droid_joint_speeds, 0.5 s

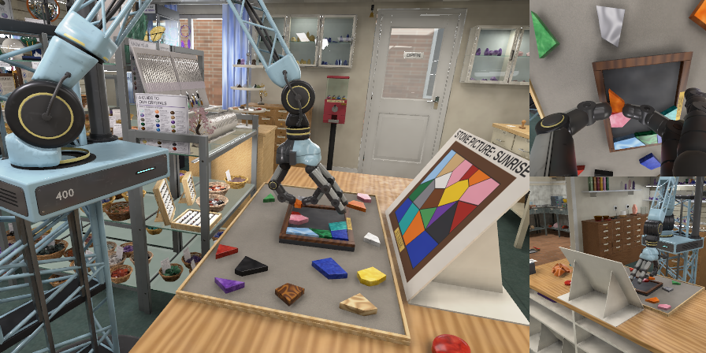R joints -58 31 -22 120 18 28 15, 507 359 55, 8 1 -100, 98 16 8, 15, tips 0 -21 158, 30 113 166, 0 17 160, -30 114 166. Torso joints 527. Camera 797 -408 383, -44 85 -30, 88 47 4

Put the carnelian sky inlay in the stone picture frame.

[0.02, 0.02, 0.04, 0.00, -0.03, -0.02, -0.01, 1.00, 0.000, 0.000, 0.000, 0.000, 0.000, 0.000, 0.000, 0.000, 0.000, 0.000, 0.000, 0.000, 0.001]
